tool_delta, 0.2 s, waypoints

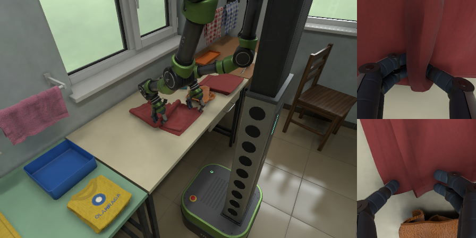R 87 814 1135, -3 100 2, -82 -4 57, 52, tips 0 -35 146, 12 34 146, -12 34 147. L -133 813 994, 0 100 1, 82 1 -57, 5, tips 0 10 142, 12 -12 144, -12 -12 144. Base. Camera 979, -2 62 78, 100 3 0

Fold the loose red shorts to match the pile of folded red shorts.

R500498503500500497491t500508498i500495500m500494499 L500501502499500500495t500482491i500515494m500515494 B500500500
